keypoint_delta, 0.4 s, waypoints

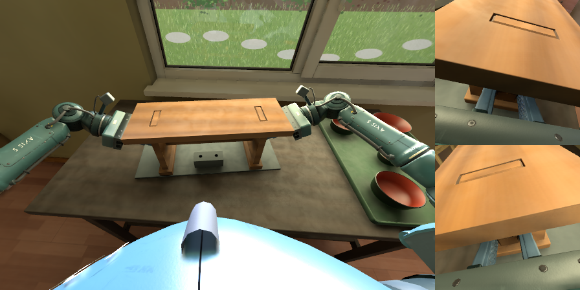R 153 360 387, -89 44 -6, -7 0 100, 30. L -202 360 360, 89 45 7, 8 0 -100, 30. Base. Camera 476, 0 74 68, 100 0 0

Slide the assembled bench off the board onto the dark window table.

R557496363498499530502499471 L556495364498500529503500470 B500500500
